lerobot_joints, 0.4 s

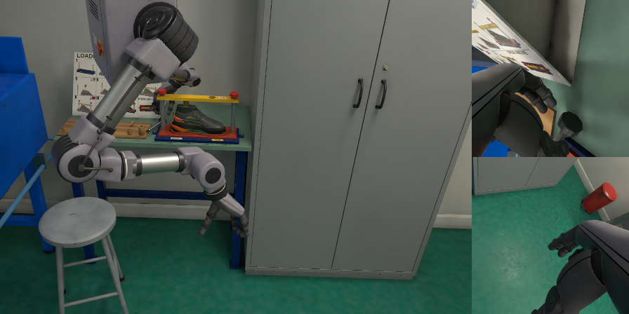R joints -50 6 130 0 -60 0, 143 -299 883, -28 -9 -96, 96 6 -29, 96, tips 15 -12 123, 26 105 124, 5 106 125, -16 106 122, -40 102 103. L joints 15 34 44 14 -96 89, 260 614 839, -30 -44 -85, 56 -80 21, 48, tips 15 -15 124, 23 -78 125, 5 -78 125, -11 -40 66, -27 -38 59. Torso joints 599. Base. Camera -258 -1154 1691, 39 76 -51, 90 -43 4
{"right_j1.pos": -50.4, "right_j2.pos": 6.1, "right_j3.pos": 130.3, "right_j4.pos": 0.0, "right_j5.pos": -59.6, "right_j6.pos": 0.0, "right_grip.pos": 100, "right_thumb_x.pos": 15.0, "right_thumb_y.pos": -12.1, "right_thumb_z.pos": 123.1, "right_index_x.pos": 25.9, "right_index_y.pos": 105.4, "right_index_z.pos": 124.4, "right_middle_x.pos": 5.0, "right_middle_y.pos": 106.3, "right_middle_z.pos": 125.3, "right_ring_x.pos": -16.1, "right_ring_y.pos": 106.2, "right_ring_z.pos": 121.7, "right_little_x.pos": -39.7, "right_little_y.pos": 102.0, "right_little_z.pos": 103.2, "left_j1.pos": 15.2, "left_j2.pos": 34.2, "left_j3.pos": 44.1, "left_j4.pos": 13.9, "left_j5.pos": -96.5, "left_j6.pos": 89.4, "left_grip.pos": 50, "left_thumb_x.pos": 14.7, "left_thumb_y.pos": -15.1, "left_thumb_z.pos": 124.1, "left_index_x.pos": 23.3, "left_index_y.pos": -78.2, "left_index_z.pos": 125.2, "left_middle_x.pos": 5.0, "left_middle_y.pos": -78.4, "left_middle_z.pos": 125.2, "left_ring_x.pos": -11.3, "left_ring_y.pos": -40.2, "left_ring_z.pos": 66.0, "left_little_x.pos": -27.0, "left_little_y.pos": -37.6, "left_little_z.pos": 59.3, "t1.pos": 599.4, "forward.pos": 0.0, "left.pos": 0.0, "turn_left.pos": 0.0}

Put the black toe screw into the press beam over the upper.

{"right_j1.pos": -50.3, "right_j2.pos": 6.0, "right_j3.pos": 130.3, "right_j4.pos": 0.0, "right_j5.pos": -59.6, "right_j6.pos": 0.0, "right_grip.pos": 100, "right_thumb_x.pos": 15.0, "right_thumb_y.pos": -12.0, "right_thumb_z.pos": 123.1, "right_index_x.pos": 25.9, "right_index_y.pos": 105.4, "right_index_z.pos": 124.4, "right_middle_x.pos": 5.0, "right_middle_y.pos": 106.3, "right_middle_z.pos": 125.3, "right_ring_x.pos": -16.1, "right_ring_y.pos": 106.2, "right_ring_z.pos": 121.8, "right_little_x.pos": -39.7, "right_little_y.pos": 102.0, "right_little_z.pos": 103.2, "left_j1.pos": 19.6, "left_j2.pos": 31.8, "left_j3.pos": 33.3, "left_j4.pos": 10.4, "left_j5.pos": -89.4, "left_j6.pos": 88.2, "left_grip.pos": 50, "left_thumb_x.pos": 15.5, "left_thumb_y.pos": -15.3, "left_thumb_z.pos": 124.3, "left_index_x.pos": 23.1, "left_index_y.pos": -77.7, "left_index_z.pos": 125.3, "left_middle_x.pos": 5.0, "left_middle_y.pos": -77.8, "left_middle_z.pos": 125.2, "left_ring_x.pos": -11.5, "left_ring_y.pos": -39.6, "left_ring_z.pos": 65.8, "left_little_x.pos": -27.3, "left_little_y.pos": -37.5, "left_little_z.pos": 59.1, "t1.pos": 599.4, "forward.pos": 0.1, "left.pos": 0.0, "turn_left.pos": 0.0}
